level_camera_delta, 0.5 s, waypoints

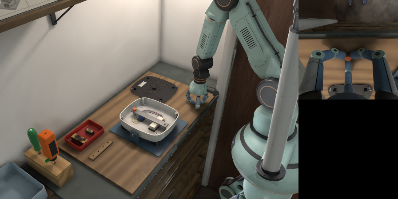R 236 881 1087, -1 100 1, -91 -1 -42, 12, tips 0 -14 132, 12 7 131, -12 7 132. Base. Camera 892, 0 61 79, 100 0 0

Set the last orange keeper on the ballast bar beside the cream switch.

R498426498500500500488t500504498i494497496m506497496
